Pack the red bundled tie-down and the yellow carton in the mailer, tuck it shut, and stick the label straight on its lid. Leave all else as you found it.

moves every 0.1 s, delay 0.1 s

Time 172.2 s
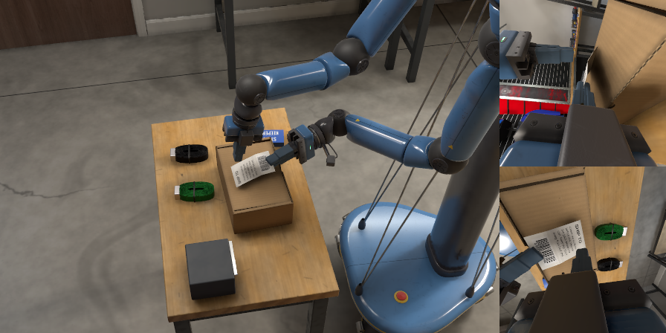C548 R485799524483598496404483478000e560752570 L505805524415514449514599504000e615776505

hold
hold
hold
R501514496501500494500
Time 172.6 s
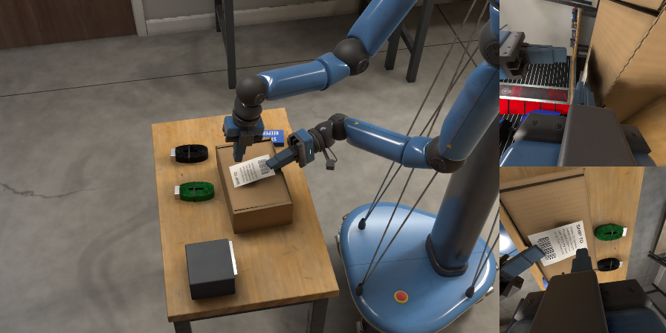C548 R485799523483598496404483478000e560752570 L505808524415513449513599503000e614776506

R502528491502500488500
R502529491503500488500
R502524493502500492500
R502518497501500496500
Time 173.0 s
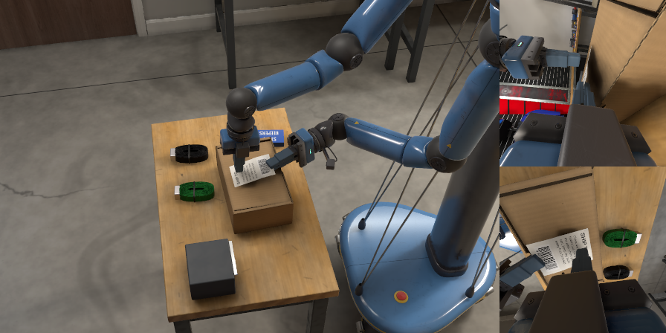C548 R485808521496600499403496478000e553744566 L505808524415513449513599503000e614776506

R502513500
hold
R501504501
hold
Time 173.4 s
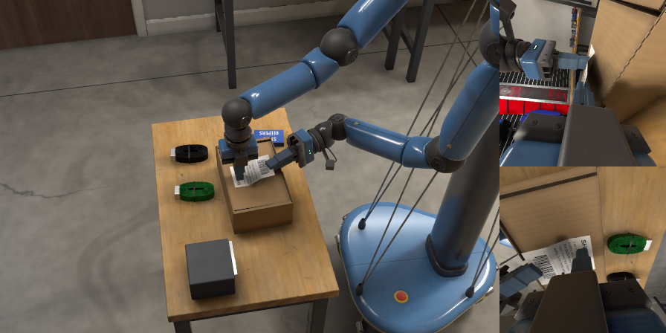C548 R486813520500600500402500478000e551740564 L505808523415513449513599503000e614776506

hold
L501499501500500500514
hold
hold
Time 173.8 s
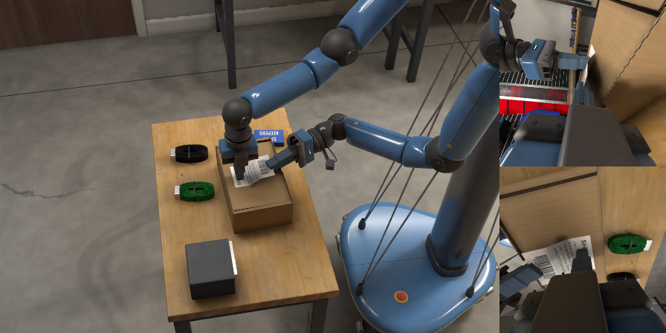C548 R486813520500600500402500478000e551740564 L505808524415514449514599503000e614776506

hold
hold
hold
R500500500 L505499503
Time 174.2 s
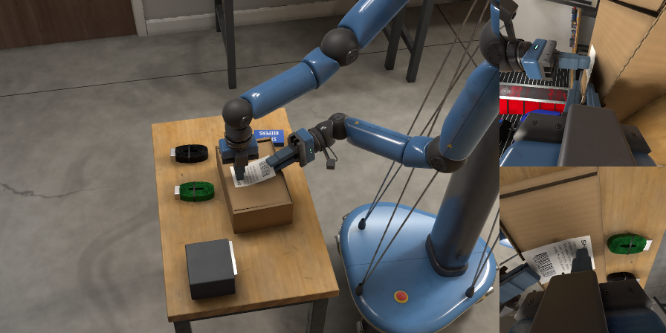C548 R486813520499600500402499478000e551740564 L506807524415513449514599503014e614776506

R500493500 L515498509
R508490502 L519495505
R523493505 L516492491
R528500506 L512488474
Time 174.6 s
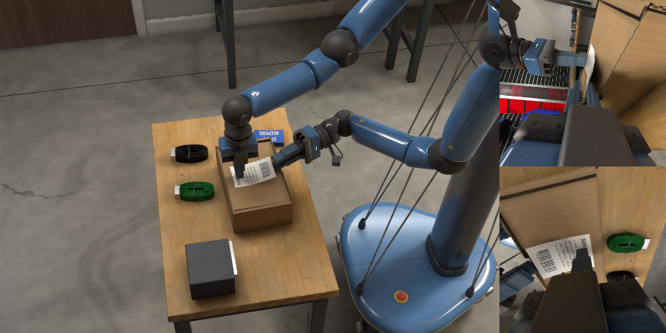C548 R487811520500600500402500478000e553743565 L510806526415513449514599503014e617776504

R519507504 L511484459
R509510502 L510483454
R502510500 L508485459
R500507500 L506490472
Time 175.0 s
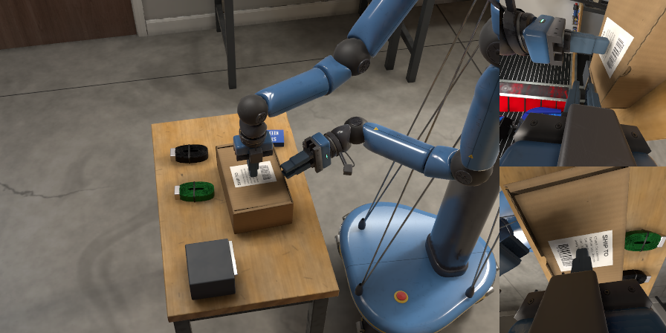C548 R495813522499600500402499478000e560752569 L516800511415514449514599503014e629777494

L503496488
hold
hold
hold
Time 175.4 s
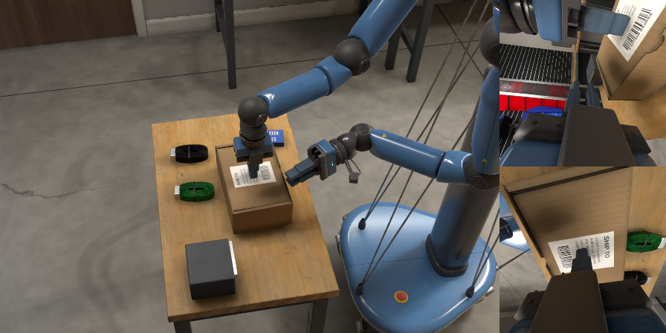C548 R495814522499600500402499478000e560751569 L518797503415513449514599503014e634776492

L499500500
R500500501
R500492501
R508488502
R523492505
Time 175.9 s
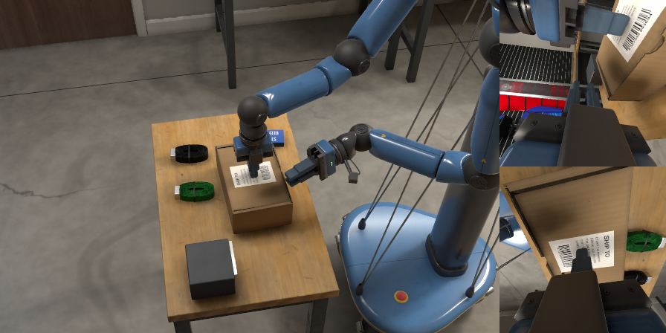C548 R495813522500600500402500478000e560752569 L517798503415513449514599503014e634776492

R528500506
R519507504
R508511502
R501511500
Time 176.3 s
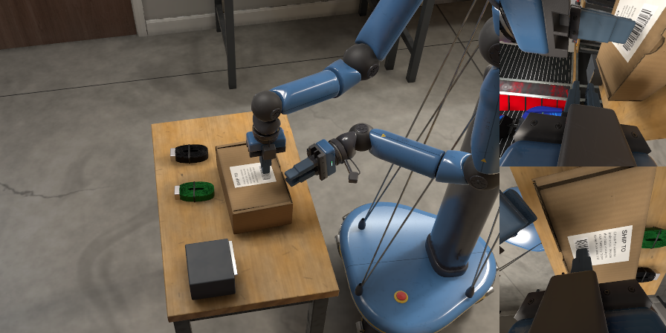C548 R504812524499600500402499478000e568759572 L517797503415513449513599503014e634776492

R499508500
hold
hold
hold
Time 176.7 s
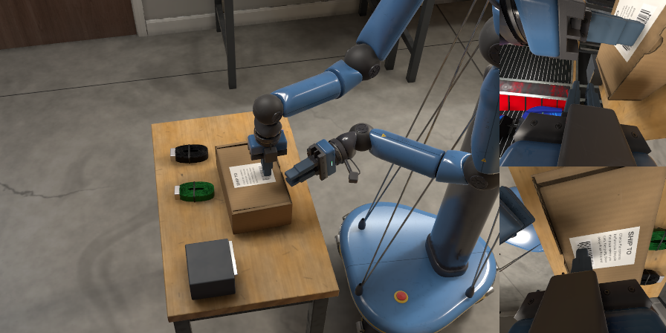C548 R504814524499600500402499478000e568759573 L517797503415513449513599503014e634776492

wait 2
R500498500
R500486500
R501475500
R503472501
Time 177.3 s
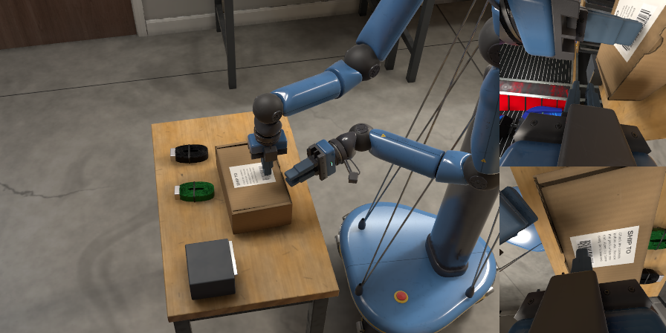C548 R504812524500600500402500478000e568759572 L517798503415513449514599503014e634776492

R504478501
hold
R500498500
hold
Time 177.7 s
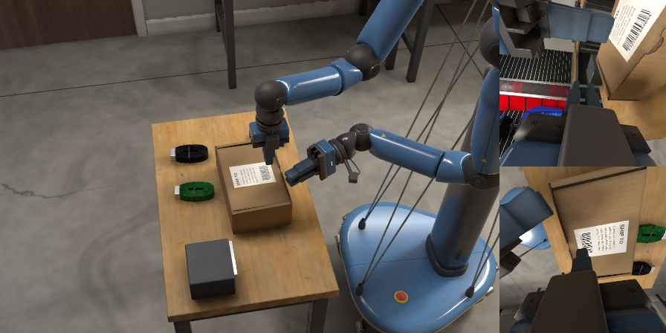C548 R506803524499600500402499478000e568759572 L517797503415513449513599503014e634776492

R500500500
R501496506499500502540 L500497499500500500540
R502490515498500507540 L501492497500500500540
R502485522498500511540 L502489495500500500540
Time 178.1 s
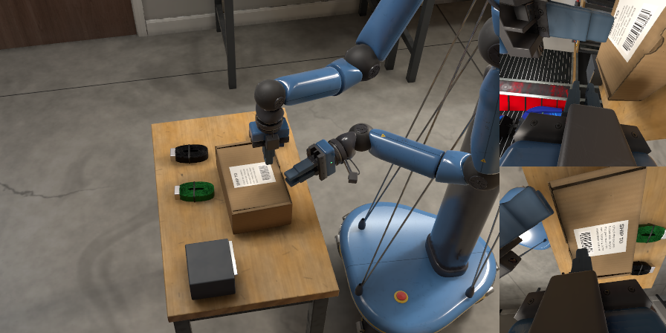C548 R505802525498600500402498478000e569759573 L517797503415513449514599503014e634776492

R503483524498500512540 L503488495500500500540
R503484524498500512540 L502488495500500500540
R502484524498500512540 L501489494500500500540
R501488518498500509540 L500492495500500500539
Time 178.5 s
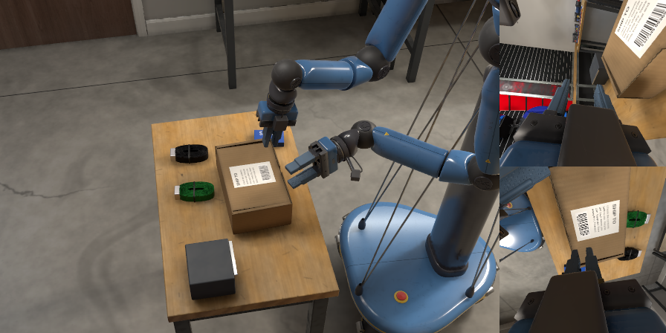C548 R506795535481598496404480479022e578767581 L518792501415514449514599503055e636776491

R500495508499500504540 L500496498
R500499501500500501540
R500500499500500500529
hold
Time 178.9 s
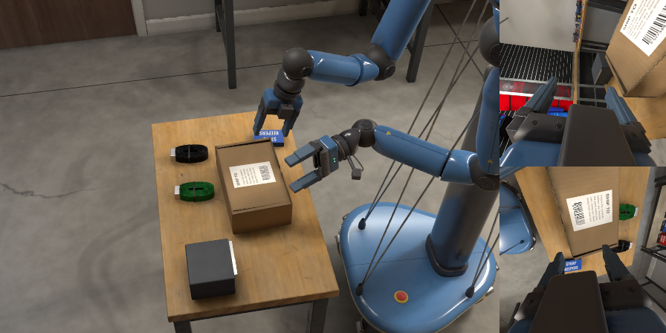C548 R507792540473596494406472479079e582770585 L518790500415514449514599503094e637775491

R500500500
hold
hold
hold
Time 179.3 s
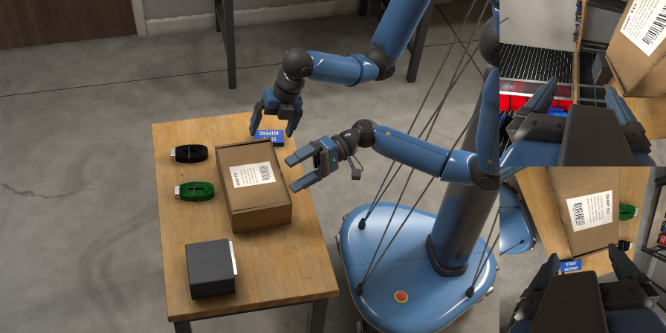C548 R507792540473596494406472479094e582770585 L518790500415514449514599503094e637775490

hold
hold
hold
hold
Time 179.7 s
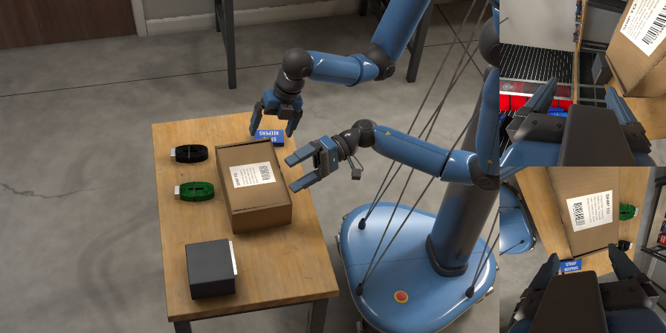C548 R507792540473596494406472479094e582770585 L518790500415514449514599503094e637775490

done
